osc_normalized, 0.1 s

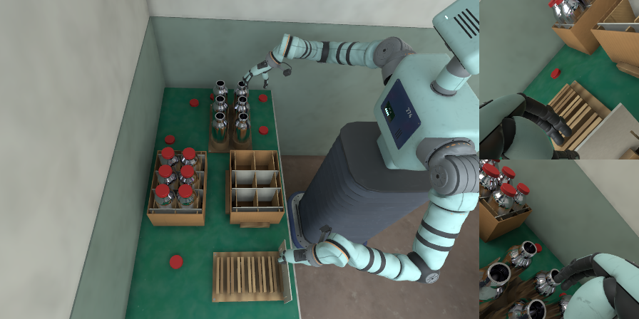R 500 -285 311, 0 0 -100, 100 -1 0, 60, tips 13 3 105, 20 75 105, 5 76 105. L 415 364 151, 0 0 -100, -100 1 0, 16, tips 13 -25 105, 20 -53 105, 6 -53 105. Base. Camera 640 567 1086, -7 -54 -84, -100 3 6

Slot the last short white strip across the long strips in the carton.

[0.000, 0.000, 0.000, 0.000, 0.000, 0.000, -0.49, 0.000, 0.000, 0.000, 0.000, 0.000, 0.000, 0.000, 0.000, 0.000, -0.007, 0.000, -0.039, 0.000, 0.000, 0.000, 0.59, 0.000, 0.000, 0.000, 0.000, 0.000, 0.000, 0.000, 0.000, 0.000, 0.000, 0.000, 0.000]
